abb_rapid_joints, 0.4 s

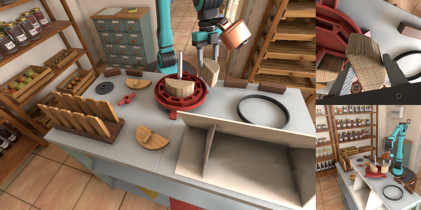R joints -10 -5 106 0 63 0, 656 101 150, 25 4 -97, -17 99 0, 52. Camera 1179 -123 508, -68 0 -74, 11 99 -10
MoveAbsJ [-9.7,-4.6,106.4,0.0,63.1,-0.1], vmax, fine, tool0;
g_MoveTo 51.9;

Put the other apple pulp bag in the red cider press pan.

MoveAbsJ [3.0,-7.2,106.1,11.9,71.4,-51.4], vmax, fine, tool0;
g_MoveTo 41.8;
